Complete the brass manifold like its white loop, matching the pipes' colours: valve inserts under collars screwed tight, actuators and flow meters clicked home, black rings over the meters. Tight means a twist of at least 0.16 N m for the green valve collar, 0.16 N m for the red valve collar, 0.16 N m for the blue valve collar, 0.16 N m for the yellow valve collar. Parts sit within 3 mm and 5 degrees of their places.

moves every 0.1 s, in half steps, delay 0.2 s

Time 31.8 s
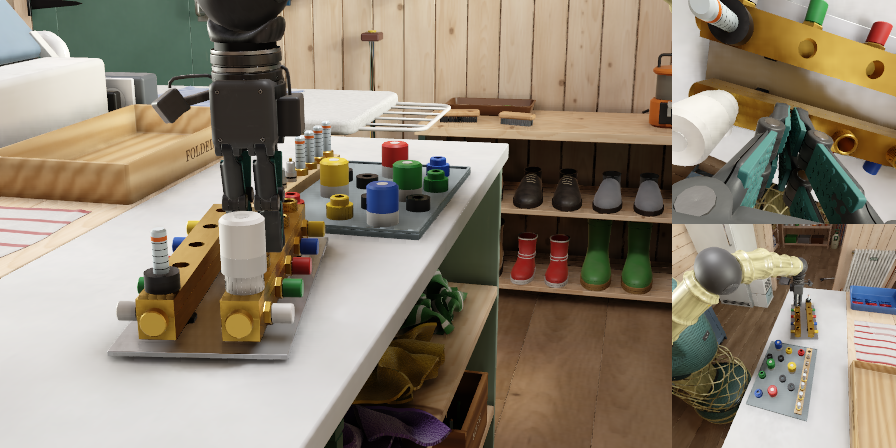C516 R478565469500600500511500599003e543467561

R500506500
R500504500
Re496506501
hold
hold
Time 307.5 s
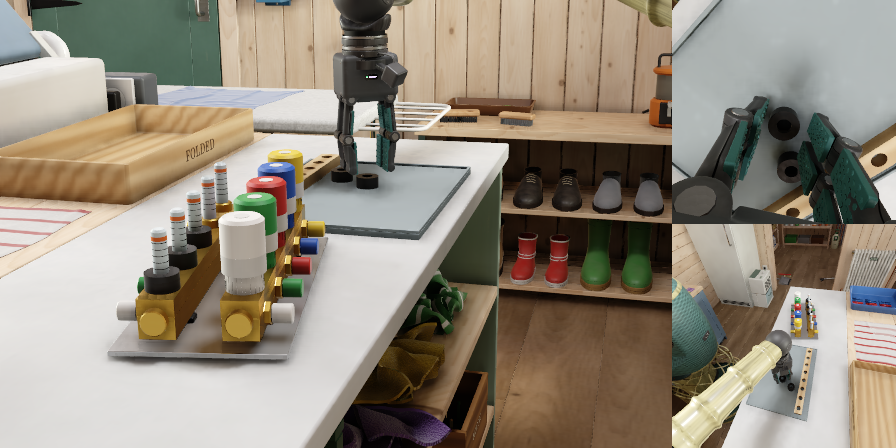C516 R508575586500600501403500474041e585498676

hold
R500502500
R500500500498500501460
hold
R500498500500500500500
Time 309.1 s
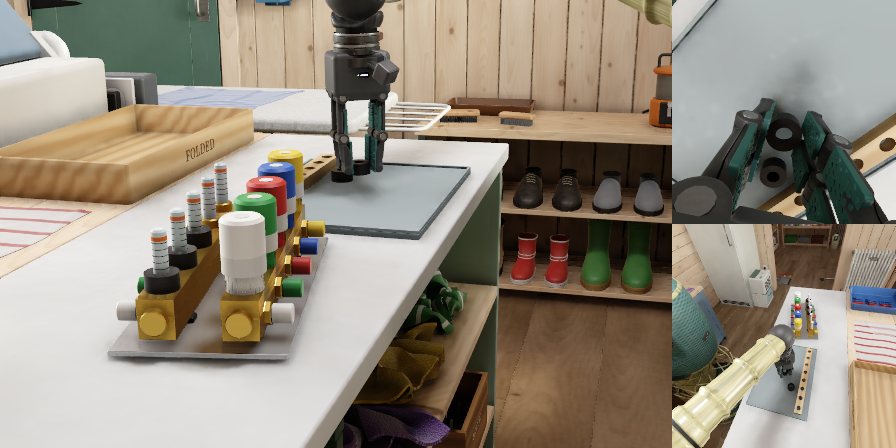C516 R504571579500600500403500476028e579494671

R454454415500508500500e445466429
R454456415500508500500e446470427
R454458415499510503500e450474427
R454462415499510503500e451478424
R453462413500510500500e451480418
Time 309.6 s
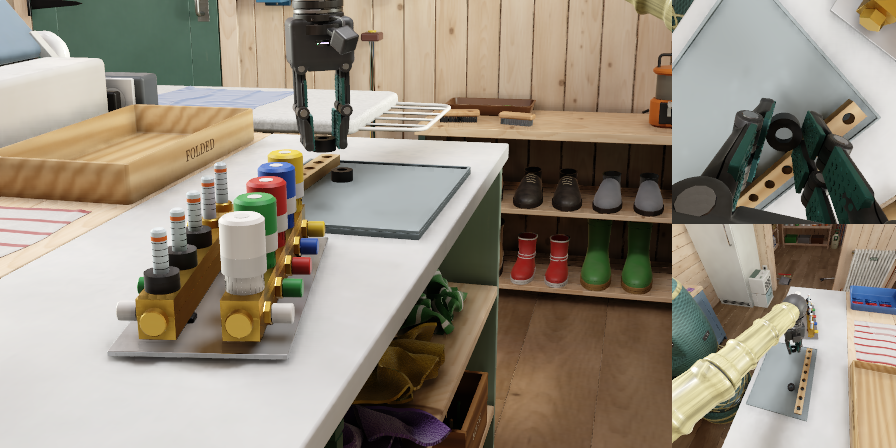C516 R492558557501600501401501484028e563485651

R453466411500510500500e454480415
R453468411498508501500e456484414
R453470411499508503500e460486413
R453474411501510502500e461492410
R452482409501510502500e459498406
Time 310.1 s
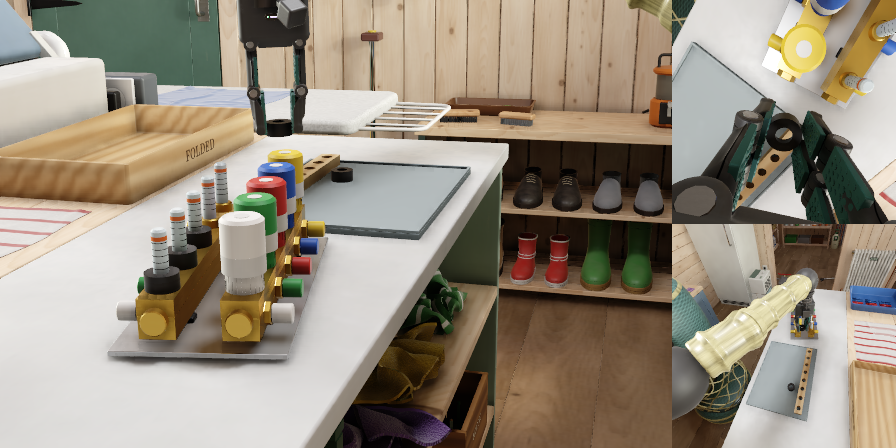C516 R479548533501600500400501493028e550479629

R453490411501508502500e462502407
R458504420499508503500e468508418
R465518432498510501500e473514431
R476528456498510501500e480516454
R486532475501508502500e486516475
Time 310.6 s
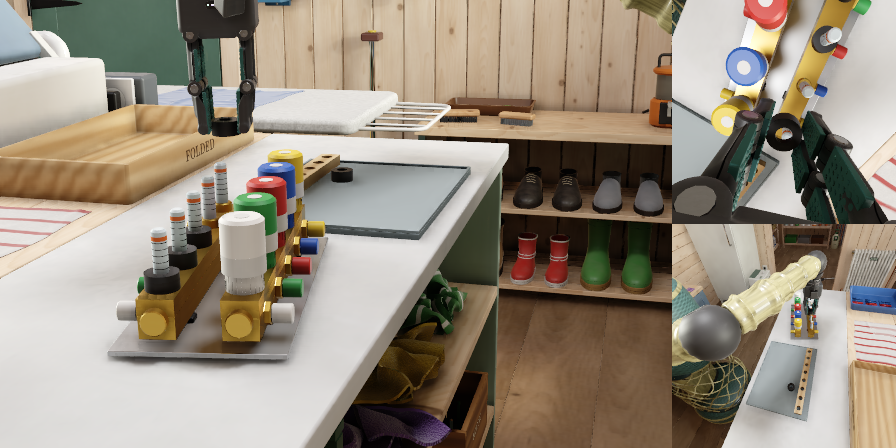C516 R467544509500600501400500502028e540479604

R495526491501506502500e493512492
R499516498498504501500e497504499
R500508500e499502503
hold
hold
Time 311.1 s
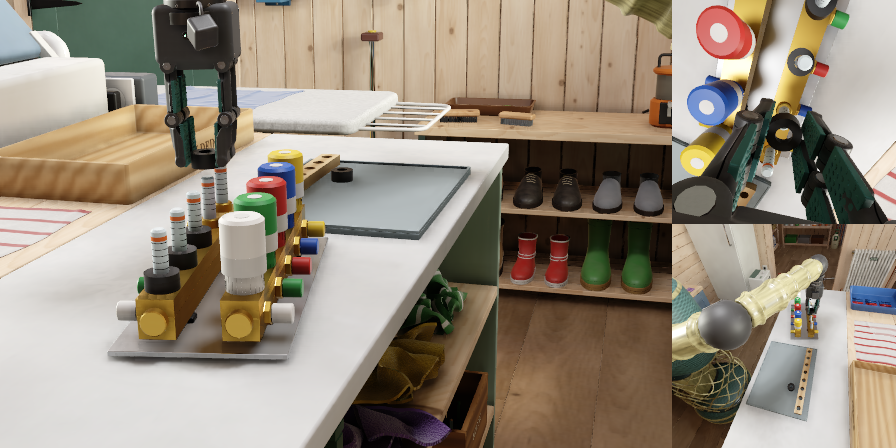C516 R463551502500600500400500508028e536483597

hold
hold
hold
R501500502
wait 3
R500508500
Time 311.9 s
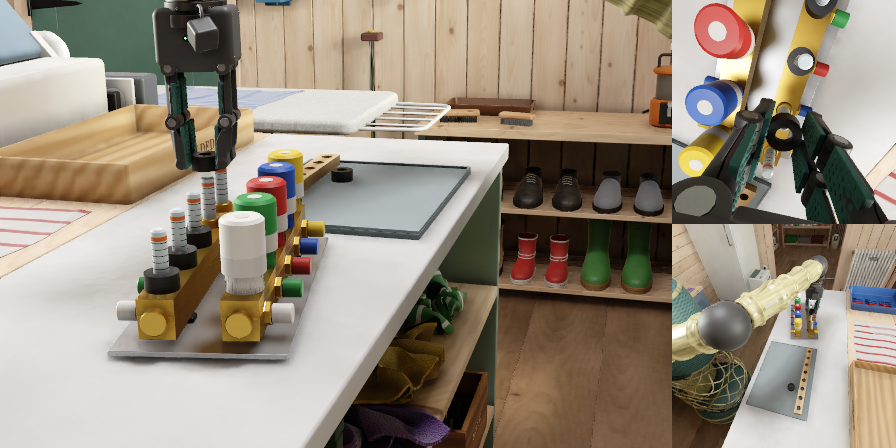C516 R463551503500600500400500509028e536483597

R500518500
R500524500
R502524499
R502528499
R500534500e492518501
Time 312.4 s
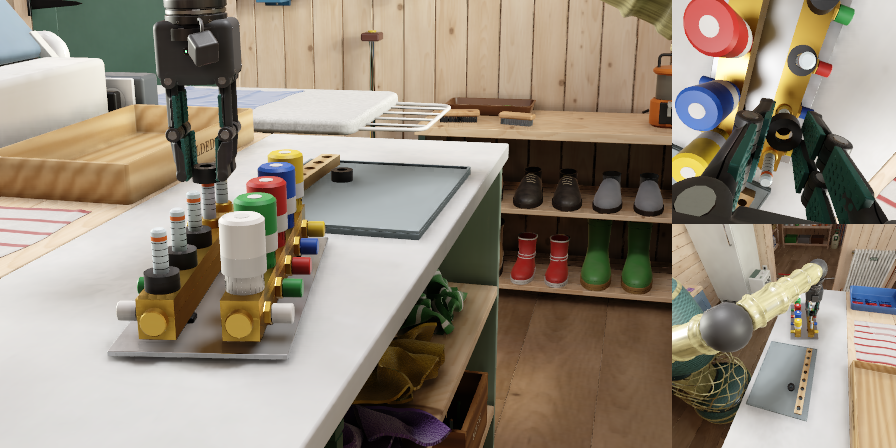C516 R463555503500600500400500509028e536484597

R500540500e490520502
R502540499e492518501
R502534499e494514500
R502528499e494514500
R502524499
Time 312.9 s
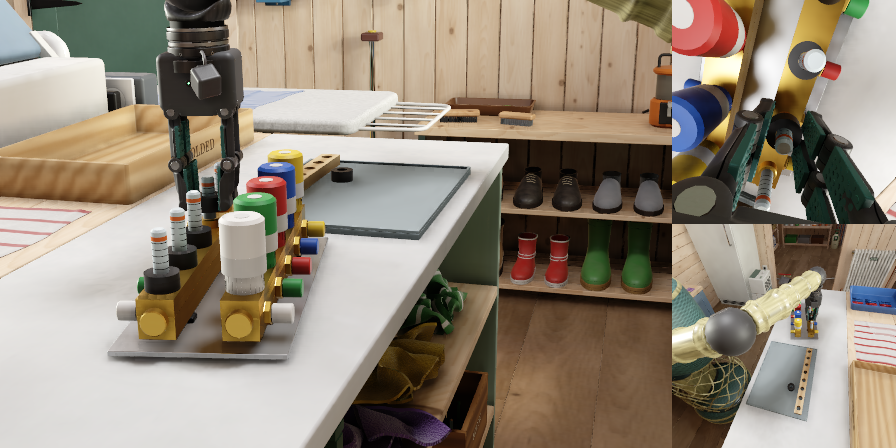C516 R463563503500600500400500509029e534487598

R502524499
R502522499
R502518499
R502512499
R502508499502500499500
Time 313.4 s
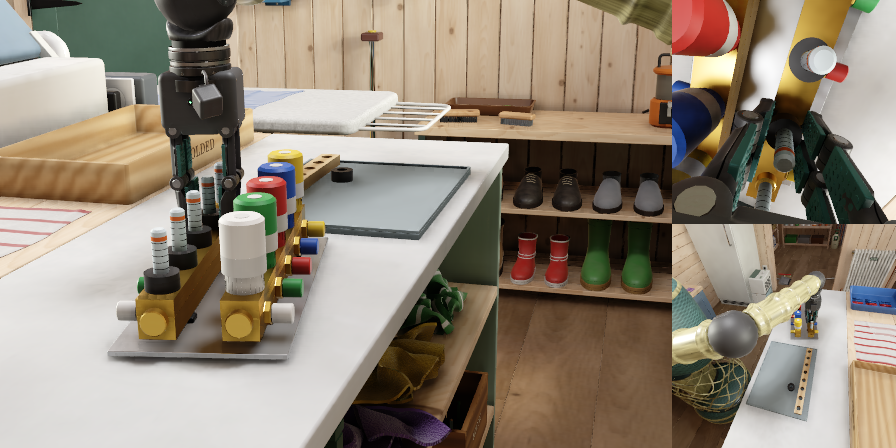C516 R463567503500600500400500509029e533489598

R502506499
hold
hold
R500504500
R500502500500500500511
hold
R500500500
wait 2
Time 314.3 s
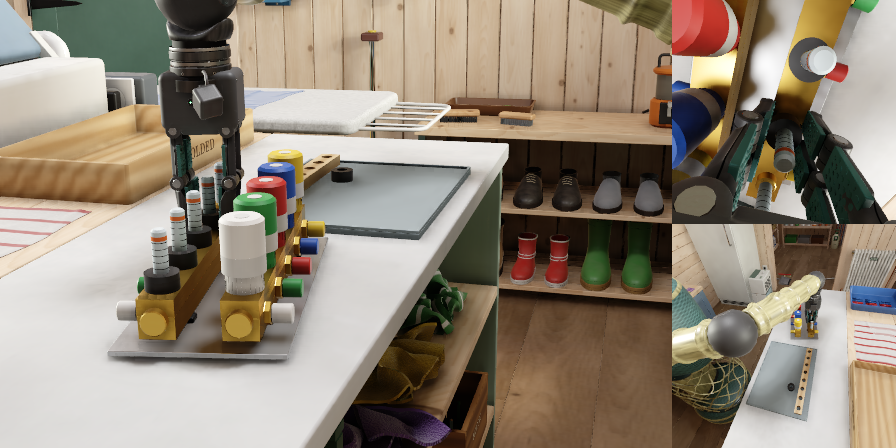C516 R463567503499600500400499509028e534489598

hold
R502496499
R502484499
R500466500500498500508e504490500
R499444498500492500500e506486500
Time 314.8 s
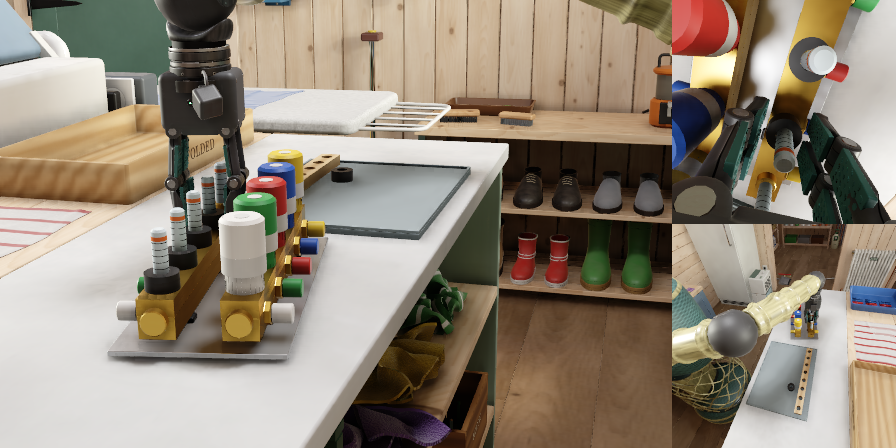C516 R463567503500600500400500509040e534489598

R500432500500486500500e508480499
R501436502500480500500e509480501
R504448509500474500500e507486508
R512464532500470500500e512492532
R522476556500470500500e518494557
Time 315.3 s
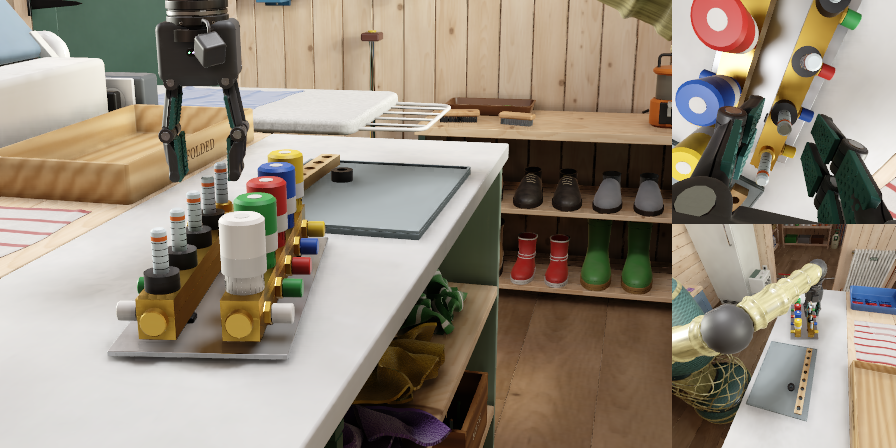C516 R463553503500600500400500499048e536484598

R531488580500470500500e527496580
R536496593499470498500e532500593
R538504599499472498500e536508598
R537506600500472500500e540510596
R538510599502470499500e541514594
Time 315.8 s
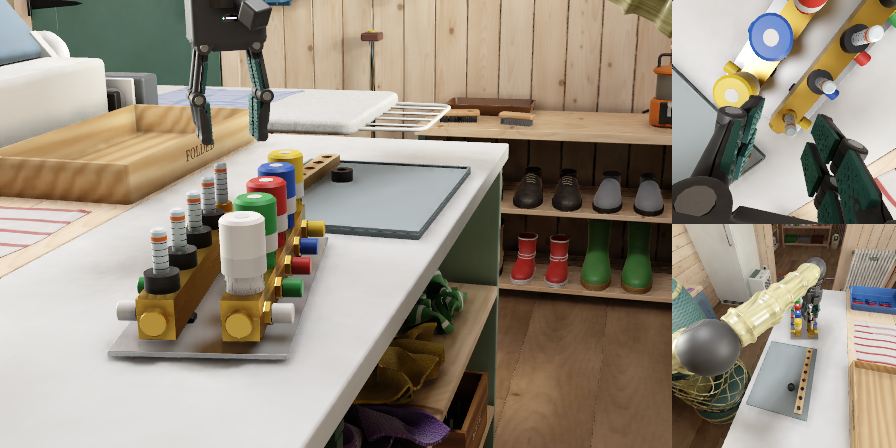C516 R469547519500600500404500471048e542483615

R538512597502470499500e544516590
R538514597499472498500e547520589
R538516599499472498500e550522586
R538516599502470499500e551524583
R538518597502470499500e552528579
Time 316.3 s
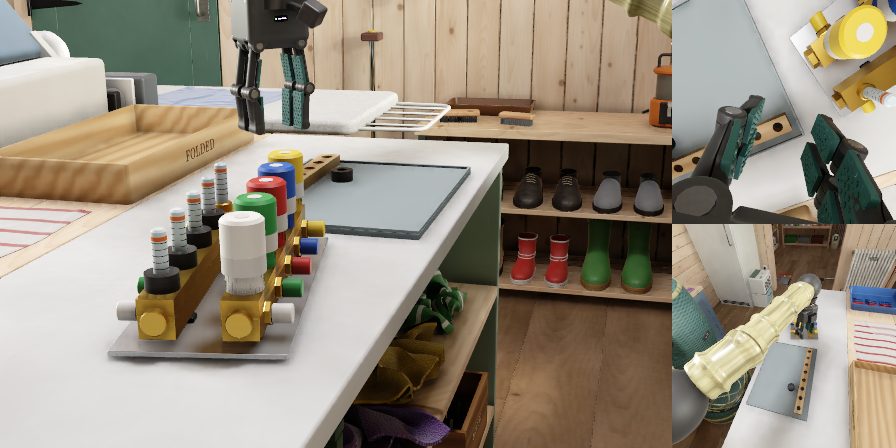C516 R480550546499600500416499446048e554487641

R537520595500472500500e555530575
R537524595500472500500e561528573
R537524595501472497500e562532570
R535524591501470497500e559534565
R532526582500470500500e556532556
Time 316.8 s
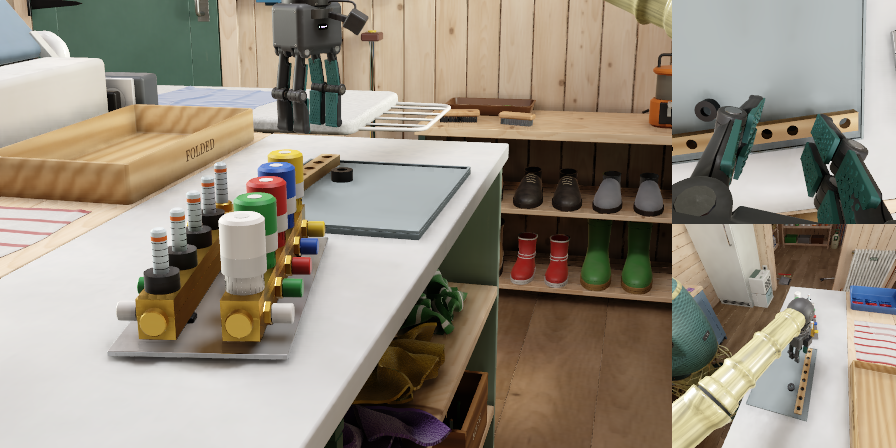C516 R490556573499600500434499425048e570494663

R527526571500472500500e550530547
R523524553502472499500
R514520537502472499500
R508514521500480500500
R504510509500488500500
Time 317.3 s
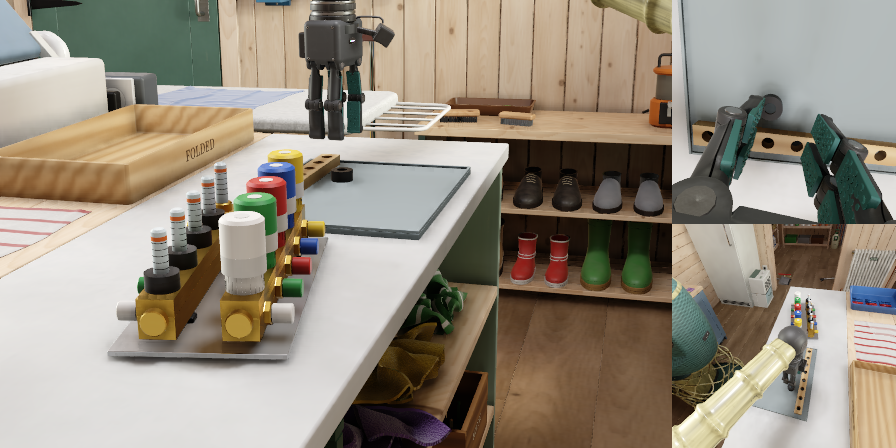C516 R498563594500600500457500410048e584503677

hold
hold
hold
hold
hold
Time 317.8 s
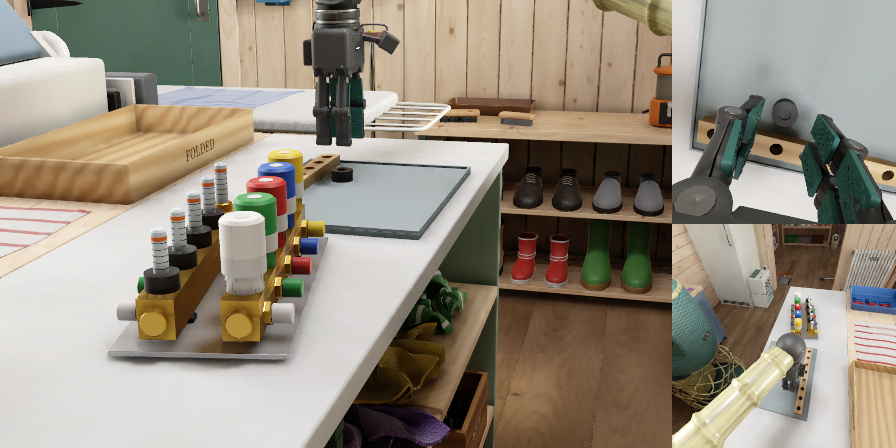C516 R499565597500600500467500406048e586504679

R501500497
hold
R499500498
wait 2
R499514498500500500493
R499532498
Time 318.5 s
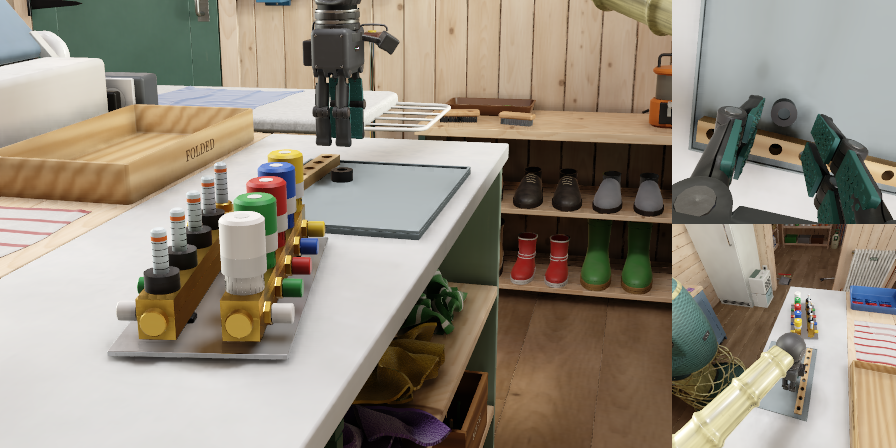C516 R499565597500600500466500406048e586504679

R500548500e495524504
R503552501e496526506
R502540499e497518503
R501524497
R501510497
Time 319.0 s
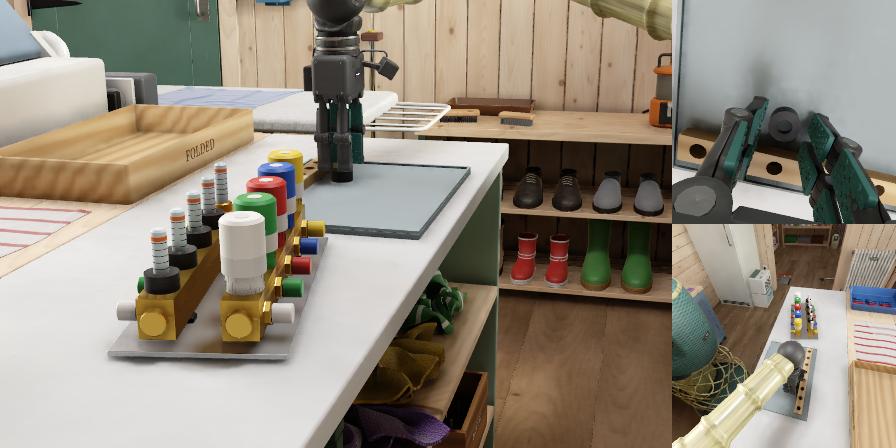C516 R499576597500600500466500406041e585508680

R500504500
hold
R499500498500500500460
hold
hold
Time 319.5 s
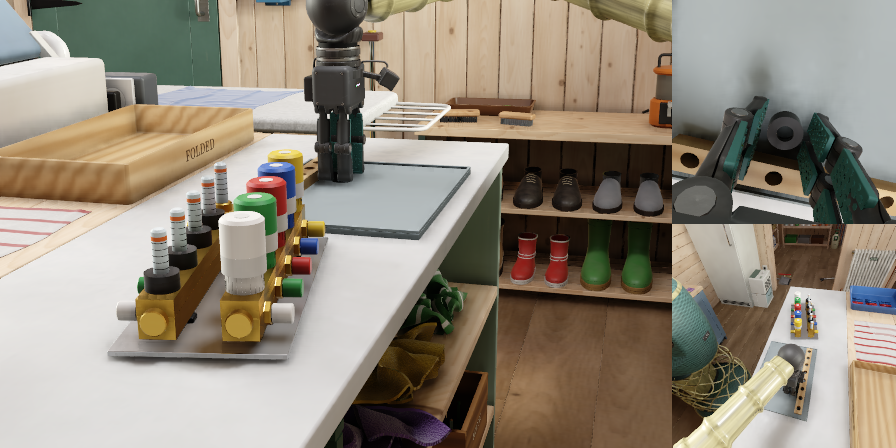C516 R499578597500600500466500406041e585510680

hold
hold
hold
R499484496
R496470489
R488458468
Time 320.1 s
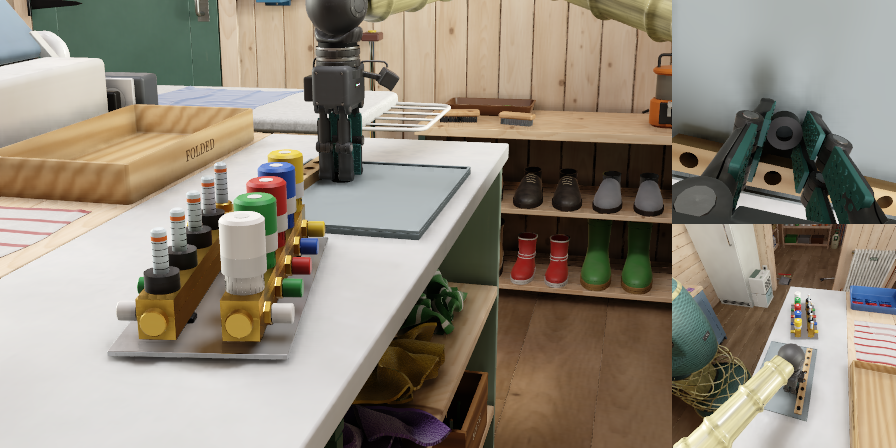C516 R499578597500600500466500406028e585510680

R477454447e459476467
R467454427e443474451
R464458418e436470441
R462460412e438470438
R461462410e438472434
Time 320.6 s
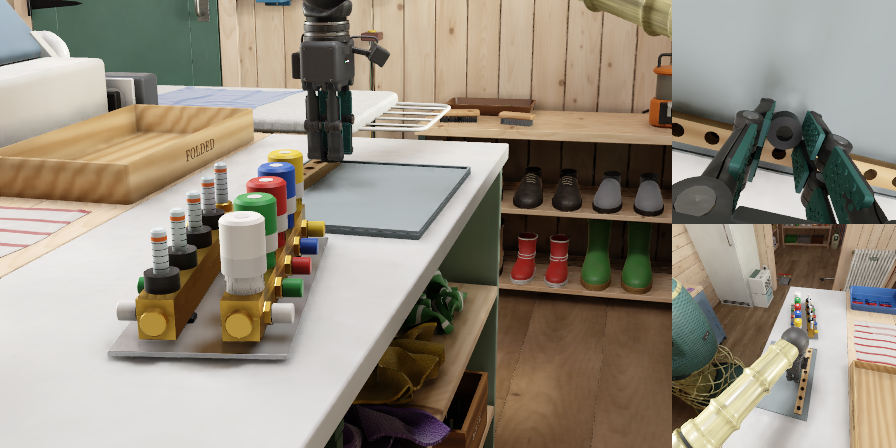C516 R494568586500600500466500406028e577504673

R461466410e440478433
R461470410
R461472410
R460472408e447482424
R460474408e446490422
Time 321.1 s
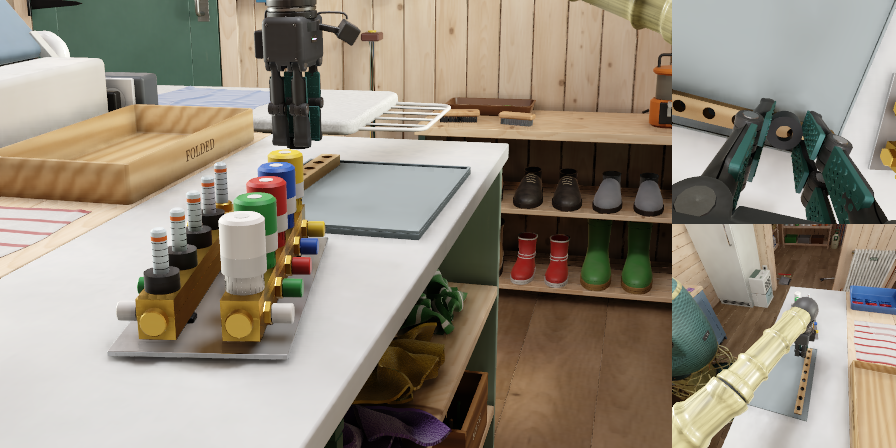C516 R484558562500600500466501406028e560496654

R460478408500498500500e449488419
R460480408e452488416
R461482410e458492420
R464488419e465494426
R470494432499500503500e471498436
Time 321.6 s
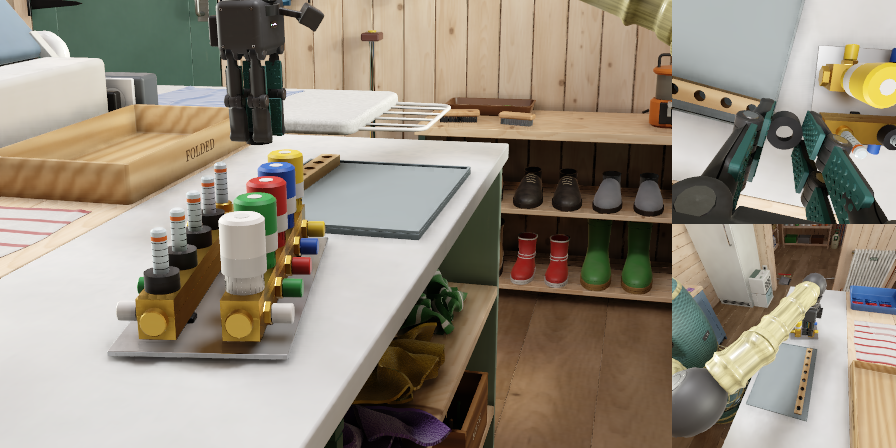C516 R473551537501600501467501406028e545492632

R477500447e479502452
R485502461e484504465
R491506478
R495508491
R499504498
